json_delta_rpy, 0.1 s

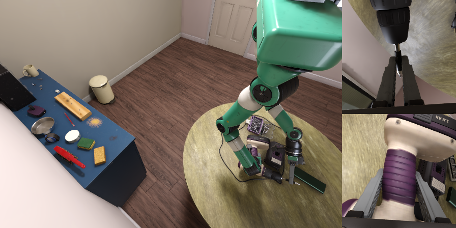R 157 -104 103, 26 69 -67, 91 6 42, 51. L 318 -231 165, 21 -70 -68, 38 70 -61, 9. Base. Camera -174 -642 1017, -21 59 -78, 95 32 -2

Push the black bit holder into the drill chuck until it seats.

{"right": {"grip": 0.52}, "left": {"position": {"x": -2.1, "y": 0.1, "z": -0.8}, "grip": 0.00}}
